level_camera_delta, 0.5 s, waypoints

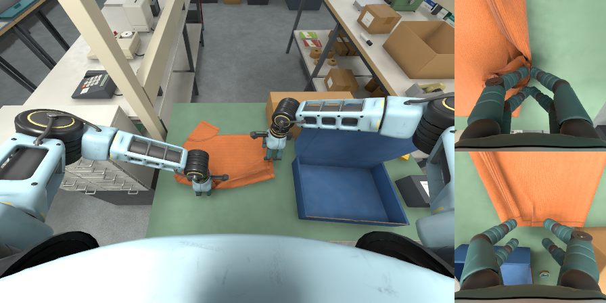R 170 583 332, 0 100 0, 0 0 100, 40, tips 19 -28 131, 19 28 131, -19 28 131, -19 -28 131. L -88 651 205, 0 100 1, -1 1 -100, 0, tips 18 5 133, 19 -10 133, -19 -5 131, -19 5 131. Base. Head 0 60. Camera 690, 0 87 50, 100 0 0

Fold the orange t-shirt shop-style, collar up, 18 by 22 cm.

R500500500500500500501t500499500i500501500m500500500r500500500 L500502500t500472482i500539472m500534474r500466473 E499500
